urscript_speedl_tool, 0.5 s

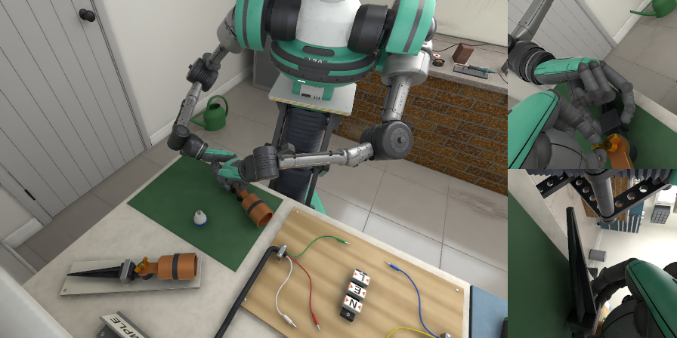R -44 636 542, 43 61 -66, 84 0 55, 34, tips 15 22 124, 23 72 125, 6 70 125, -10 40 66, -22 39 60. L -31 596 496, -5 100 1, 66 4 -75, 0, tips 16 -37 124, 16 -57 126, 6 -45 63, -10 -43 56, -22 -41 51. Base. Camera 1481, 2 72 69, 100 -3 0

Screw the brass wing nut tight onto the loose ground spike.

speedl(in_tool([0.001, 0.000, 0.001, 0.00, 0.00, 0.00]), a=5) # right
rq_move(187) # right
set_thumb([0.001, 0.012, -0.003]) # right
set_index([0.000, -0.013, -0.001]) # right
set_middle([0.000, -0.005, -0.003]) # right
set_ring([0.001, 0.000, -0.002]) # right
set_little([0.000, 0.000, 0.000]) # right
speedl(in_tool([0.022, -0.002, -0.027, -0.11, 0.06, -0.22]), a=5) # left
rq_move(221) # left
set_thumb([0.000, 0.016, 0.000]) # left
set_index([0.000, -0.016, 0.000]) # left
set_middle([0.000, 0.002, 0.014]) # left
set_ring([0.001, 0.006, 0.018]) # left
set_little([-0.001, 0.005, 0.011]) # left
set_base([0.000, 0.000, 0.000])
